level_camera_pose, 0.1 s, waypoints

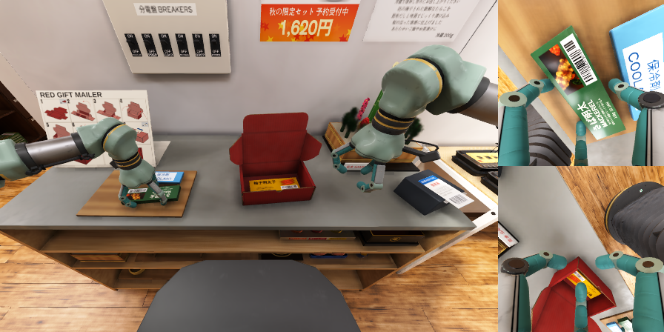R 273 323 314, -1 100 4, -90 1 -44, 46, tips 0 -31 133, 27 16 133, -27 16 133. L -334 473 370, 0 100 0, -10 0 100, 92, tips 0 55 147, 46 -27 147, -47 -27 147. Base. Head 0 42. Camera 497, 0 67 74, 100 0 0
R568581329499600504410501456046t500500500i500500500m500500500 L417618342500600500490500600092t500500500i500500500m500500500 B500500500 E500500

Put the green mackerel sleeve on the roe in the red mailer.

R568581329499600504410501456047t500499500i500500499 L417618342500600500490500600069t500487498i490506497m510506497 E501500
